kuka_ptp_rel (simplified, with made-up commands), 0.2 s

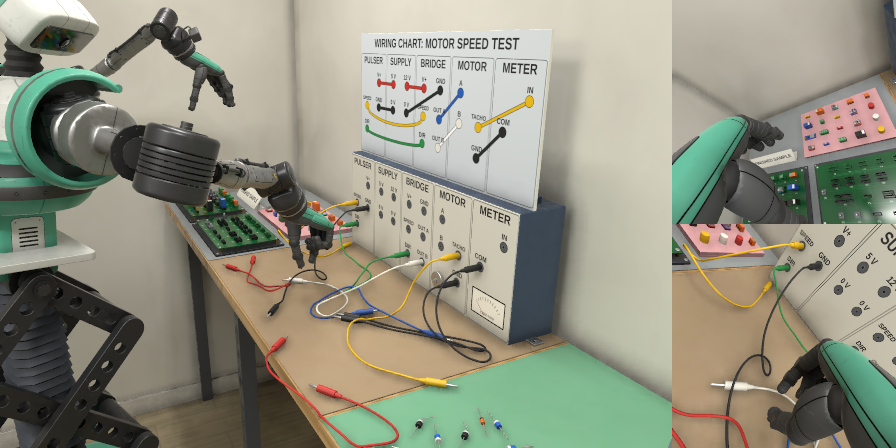R joints 105 95 -119 127 55 -43 42, 423 -333 71, -1 4 -100, 100 8 -1, 8, tips 15 31 124, 15 63 125, 7 44 74, -10 41 66, -22 39 60. L joints 98 40 -62 108 66 -100 58, 512 113 353, 0 0 -100, -100 0 0, 96, tips 15 12 123, 21 -106 124, 4 -106 125, -13 -107 122, -28 -104 102. Torso joints 255. Base. Camera -320 -1164 510, 67 67 -31, 70 -71 -1

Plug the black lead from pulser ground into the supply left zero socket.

R: PTP_REL {A1 -1.27, A2 1.06, A3 2.02, A4 -3.84, A5 17.28, A6 3.29, A7 -25.56}
R: GRIP(7.6)
